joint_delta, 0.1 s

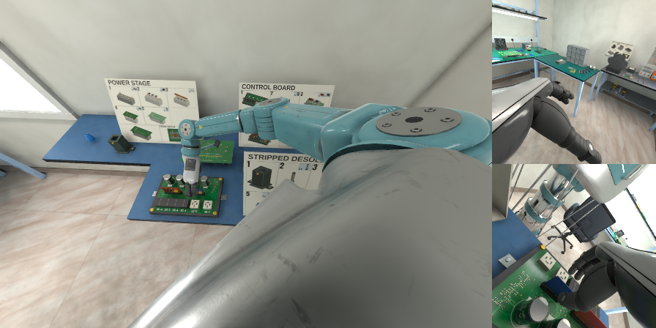R joints 62 24 -83 60 -67 75 67, 428 -101 869, 2 17 -99, -70 71 11, 37, tips 15 21 124, 21 73 125, 4 73 125. L joints 133 37 -134 141 66 -106 -148, 421 297 1185, 76 11 -64, 15 -99 0, 96, tips 15 12 123, 21 -106 124, 4 -106 125. Torso joints 404. Base. Head -44 56. Camera 90 -49 1448, 40 -39 -83, -69 -72 0

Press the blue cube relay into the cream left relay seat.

R514555507562509517517501t500500500i500500500m500501500 L500499500500501500500500 B500500500
